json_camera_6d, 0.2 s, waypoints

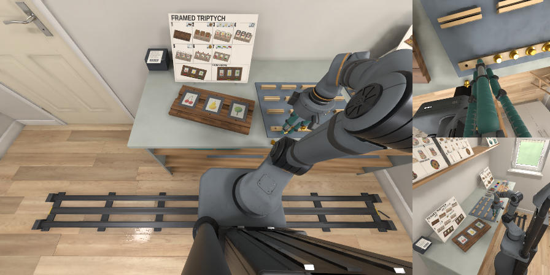R 360 -36 615, 0 46 89, 87 -44 23, 26. Base. Camera 564, 0 -47 -89
{"arm": {"position": [0.360, -0.036, 0.615], "rotation": [-0.497, -0.770, 0.400, 0.868, -0.440, 0.231], "gripper": 0.026}, "base": [0.000, 0.000, 0.000]}

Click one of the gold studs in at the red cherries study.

{"arm": {"position": [0.359, -0.035, 0.616], "rotation": [-0.488, -0.773, 0.404, 0.873, -0.433, 0.226], "gripper": 0.007}, "base": [0.000, 0.000, 0.000]}
